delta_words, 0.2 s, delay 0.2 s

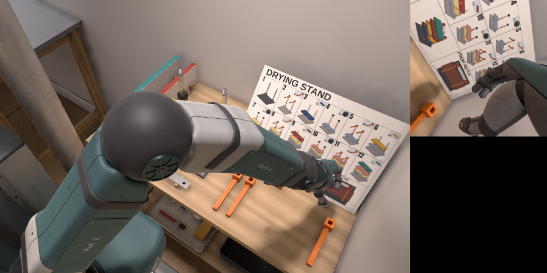R 314 703 364, 40 88 -27, 56 0 83, 46, tips 15 16 124, 24 77 125, 7 77 125. Base. Camera 874, 0 79 61, 100 -1 0

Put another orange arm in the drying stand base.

R right 24 down 70 near 8 tipnear 1 cw 1 tipright 1 close 1t500500500i500500500m500500500 B500500500
